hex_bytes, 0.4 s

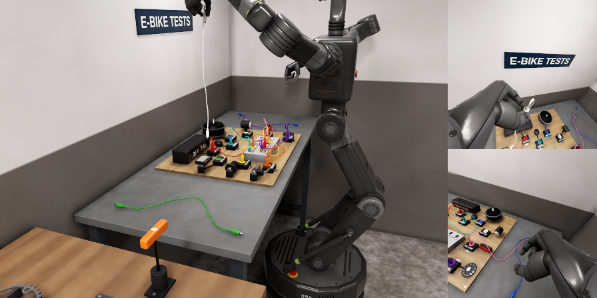R 374 336 1960, -14 89 -43, -95 0 31, 11, tips 15 29 125, 15 65 126, 6 44 74, -10 41 66, -21 39 60. L -73 -25 1355, 26 71 66, 93 0 -36, 2, tips 15 -35 124, 16 -58 126, 7 -45 63, -10 -43 56, -22 -42 51. Base. Camera 1421, -1 35 94, 100 2 0

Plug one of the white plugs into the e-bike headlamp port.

800800800800800800E28800800800800800800800800800800800800800800800800800800800800800FFF800800800800800800800800800800800800800800800800800800
